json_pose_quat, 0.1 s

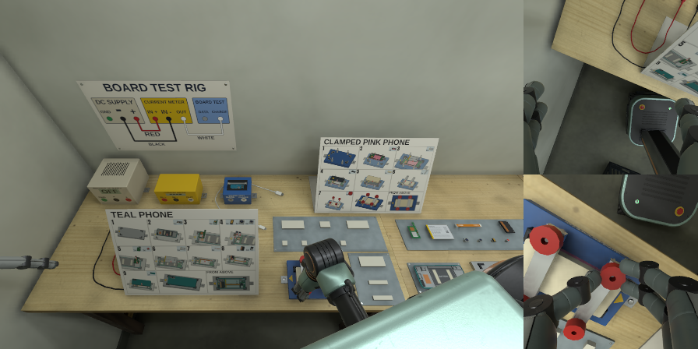R 286 -232 58, 0 0 -100, -25 97 0, 17, tips 0 -18 145, 12 17 146, -12 17 147. L 466 408 309, 17 0 -98, 0 -100 0, 126, tips 0 75 145, 12 -74 147, -12 -74 147. Base. Head -20 49. Camera 126 -25 833, 62 -22 -76, -34 -94 0
{"right": {"position": [0.286, -0.232, 0.058], "rotation": [0.001, 0.126, -0.992, -0.001], "gripper": 0.017, "thumb": [0.000, -0.018, 0.145], "index": [0.012, 0.017, 0.146], "middle": [-0.012, 0.017, 0.147]}, "left": {"position": [0.466, 0.408, 0.309], "rotation": [0.001, 0.996, 0.000, 0.088], "gripper": 0.126, "thumb": [0.000, 0.075, 0.145], "index": [0.012, -0.074, 0.147], "middle": [-0.012, -0.074, 0.147]}, "base": [0.000, 0.000, 0.000], "head": [-0.347, 0.856]}

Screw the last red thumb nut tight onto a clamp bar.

{"right": {"position": [0.285, -0.232, 0.058], "rotation": [0.001, -0.132, -0.991, -0.001], "gripper": 0.002, "thumb": [0.000, -0.005, 0.140], "index": [0.012, 0.008, 0.143], "middle": [-0.012, 0.006, 0.143]}, "left": {"position": [0.466, 0.409, 0.309]}, "head": [-0.345, 0.857]}
